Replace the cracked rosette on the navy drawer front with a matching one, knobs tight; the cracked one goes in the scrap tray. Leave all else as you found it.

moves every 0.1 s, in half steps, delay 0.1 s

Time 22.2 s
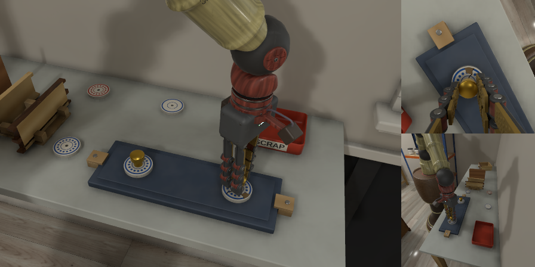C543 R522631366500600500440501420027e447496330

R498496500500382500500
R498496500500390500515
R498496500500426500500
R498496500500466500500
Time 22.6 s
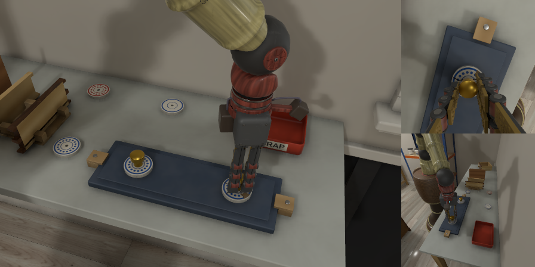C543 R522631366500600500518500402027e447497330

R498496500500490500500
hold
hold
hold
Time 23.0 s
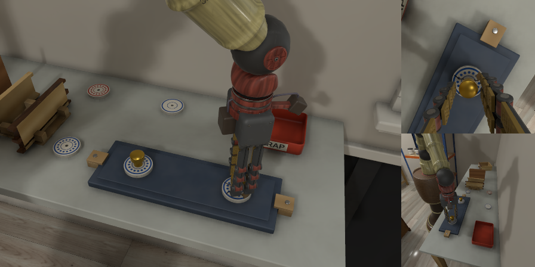C543 R522631366500600500522500402042e447497330

hold
hold
R498496500500546500500
R496496499500592500500
R496496497498616500500
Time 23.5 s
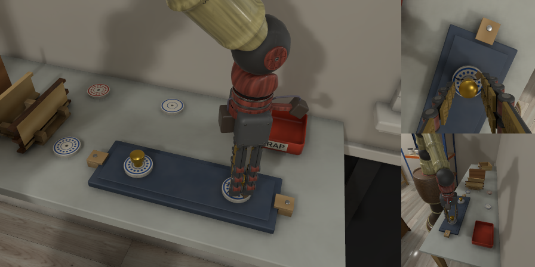C543 R522631366500600500502500400042e447497330

R498498498498618500500
R498498500500618500500
R498498500500618498500
R498496500500618498500
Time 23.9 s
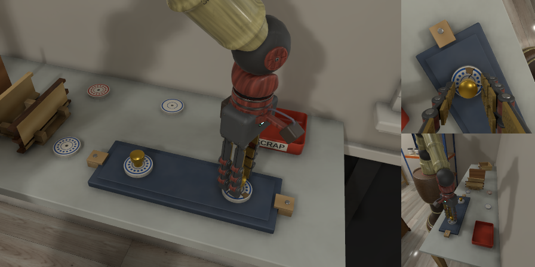C543 R522631366500600500427500431042e447497330

R498496500500618500500
R498496500500618500500
R498496500500618500500
R496496499500618500500
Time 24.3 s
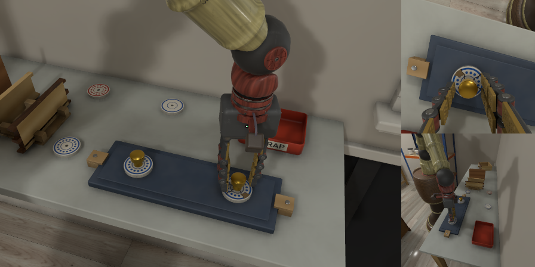C543 R522631366500600500400500508042e447497330

R496496497500618500500
R498496498500618500500
R498496500500618500500
R498498500500618500500
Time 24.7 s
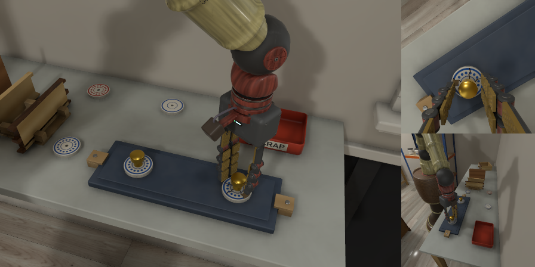C543 R522631366500600500439500579042e447497330

R498498500498618500500
R498496500498618500500
R498496500500618500500
R496496499500618498500
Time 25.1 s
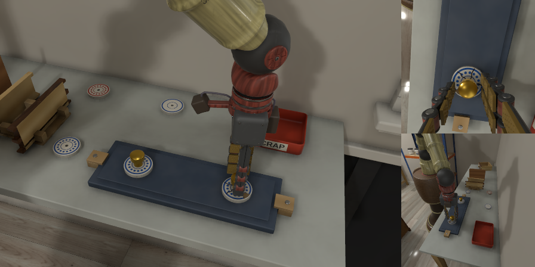C543 R522631366500600500518500598042e447497331

R496496497500618498500
R498496500500618500500
R498496500500618500500
R498498500500618500500
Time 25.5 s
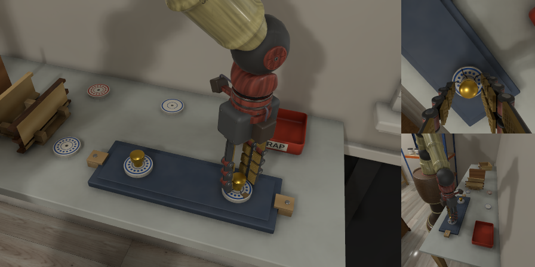C543 R522631366500600500590500543042e447497330

R498496500500618498500
R498496498500618498500
R498496500500618500460
R496498499500618500460
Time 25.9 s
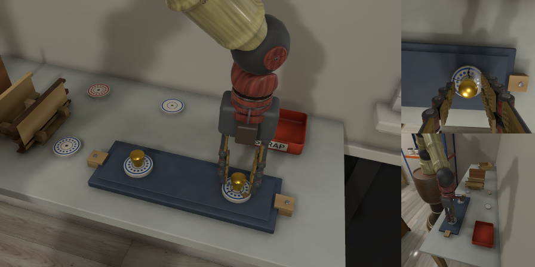C543 R522631365500600500596500472042e447497330

R498496500500610500460
R498496500500572500500
Re513496508
R498498500500504500460
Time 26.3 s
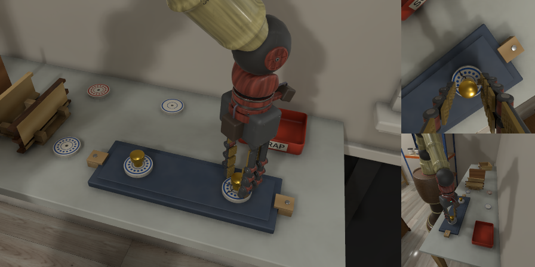C543 R522631366500600500561500421038e447497330

hold
hold
hold
R498496500500454498500
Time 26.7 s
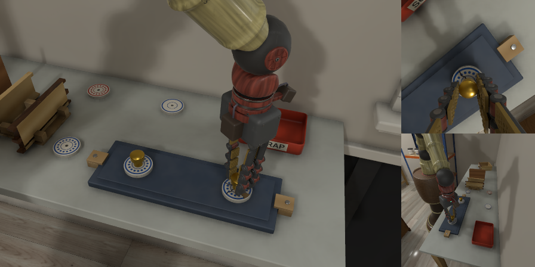C543 R522631366500600500561500421027e448496330

R498496500500408498500
R498496500500384500500
R498496500500384500500
R498496500500382500500
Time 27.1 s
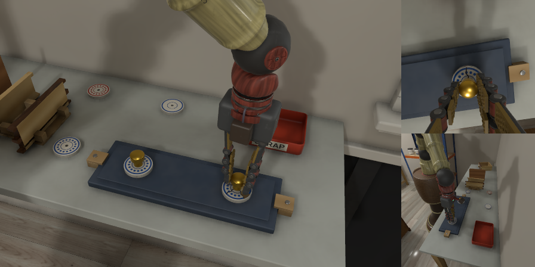C543 R522631366500600500596500470027e448496331

R498496500500382500500
R498496500500382500500
R498496500500382500500
R498496500500382500500
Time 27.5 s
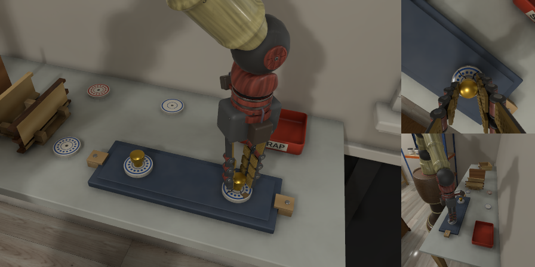C543 R522631366500600500586500551027e447496331

R498496500500382500500
R498496500500382500500
R498496500500382502500
R498496500500384502500
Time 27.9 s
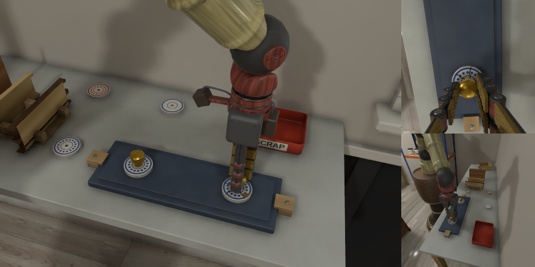C543 R522631366501600500510500600027e447496331

R498496500500384500500
R496496499500382500500
R496496499500382502500
R496496499500382502500
